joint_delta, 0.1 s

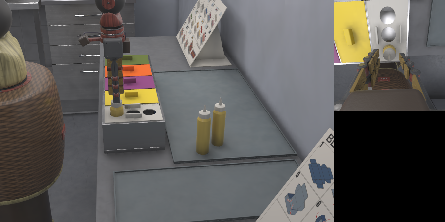R joints 5 -11 41 122 0 28 -7, 375 -26 178, 1 0 -100, 4 -100 0, 48. Torso joints 355. Base. Camera 424 -1225 749, 8 88 -47, 100 -8 1

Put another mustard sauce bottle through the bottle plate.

R505487463488500564495500 B500500500
